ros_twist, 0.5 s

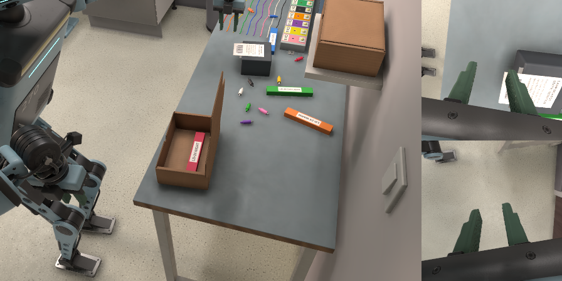R 347 -312 982, 6 11 -99, 100 3 6, 30. L 571 542 931, 0 -1 -100, 100 -1 0, 41. Base. Camera 752 -746 1760, -12 65 -75, 98 19 0

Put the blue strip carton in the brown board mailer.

right_twist: {linear: {x: 0.000, y: 0.000, z: 0.000}, angular: {x: 0.00, y: 0.00, z: 0.00}}
right_gripper: {position: 0.030}
left_twist: {linear: {x: 0.006, y: 0.033, z: 0.000}, angular: {x: 0.00, y: 0.01, z: -0.02}}
left_gripper: {position: 0.041}
cmd_vel: {linear: {x: 0.000, y: 0.000}, angular: {z: 0.000}}
